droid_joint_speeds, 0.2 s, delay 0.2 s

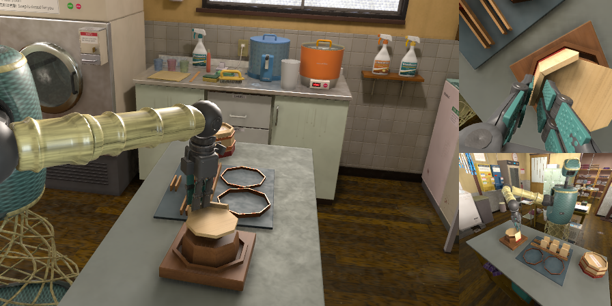R joints 143 70 38 113 -70 -81 15, 621 -433 150, -3 10 -99, 32 -94 -11, 17. Torso joints 540. Camera 428 -1408 724, 25 88 -40, 97 -25 4

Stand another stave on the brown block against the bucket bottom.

[0.02, -0.20, 0.13, 0.15, -0.15, 0.15, 0.02, 0.78, -0.003]
